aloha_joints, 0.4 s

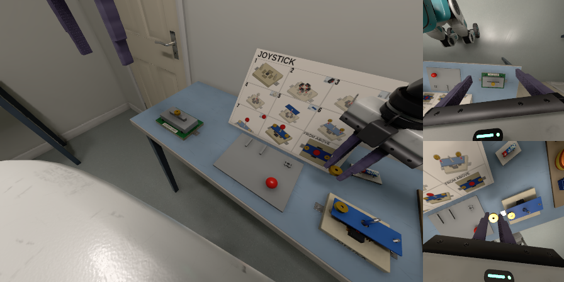R joints 101 39 -90 103 100 -95 -73, 446 -157 126, 0 0 -100, -67 -74 0, 26. L joints 1 135 13 92 136 -99 11, 355 415 329, 0 0 -100, 0 100 0, 128. Torso joints 328. Base. Camera 140 36 444, 59 30 -75, 45 -89 0
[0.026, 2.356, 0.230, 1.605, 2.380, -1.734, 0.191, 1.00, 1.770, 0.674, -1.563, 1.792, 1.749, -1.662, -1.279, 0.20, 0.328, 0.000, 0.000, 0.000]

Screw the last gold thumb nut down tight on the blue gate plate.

[0.026, 2.357, 0.230, 1.605, 2.380, -1.733, 0.191, 1.00, 1.729, 0.984, -1.490, 1.993, 1.742, -1.733, -2.081, 0.10, 0.328, 0.000, 0.000, 0.000]
